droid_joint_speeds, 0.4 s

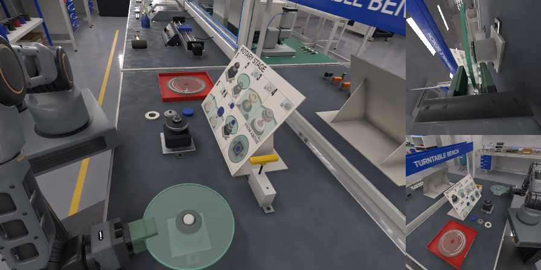R joints 107 62 102 87 91 -74, 122 -448 64, 97 -23 0, 0 -1 -100, 28. Torso joints 557. Base. Camera 51 -678 511, 50 60 -63, 80 -60 6

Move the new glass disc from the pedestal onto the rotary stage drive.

[-0.03, 0.00, 0.01, 0.04, -0.01, -0.01, 0.71, 0.000, 0.000, 0.000, 0.000]
